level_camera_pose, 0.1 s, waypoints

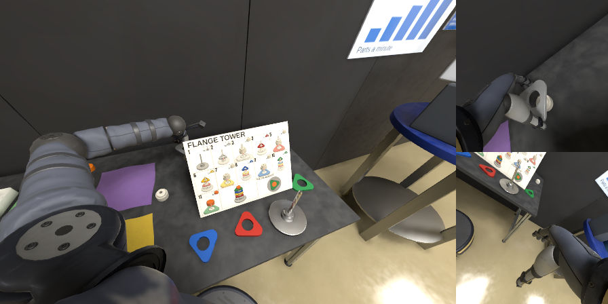R 539 385 -127, 0 100 0, -17 0 99, 96, tips 15 -12 123, 21 106 124, 4 106 125, -13 107 122, -28 104 102. L -218 506 597, 0 100 -1, 33 0 -94, 88, tips 15 4 125, 23 -98 126, 6 -98 126, -10 -43 56, -22 -42 51. Base. Head 30 42. Camera 586, 0 67 74, 100 0 0
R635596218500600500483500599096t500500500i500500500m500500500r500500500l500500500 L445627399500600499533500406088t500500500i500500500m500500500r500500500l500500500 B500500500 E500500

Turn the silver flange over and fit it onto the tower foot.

R635596218500600500484500599096 L445626399500600500532500405074t500469502i500516502m500515500 E498500
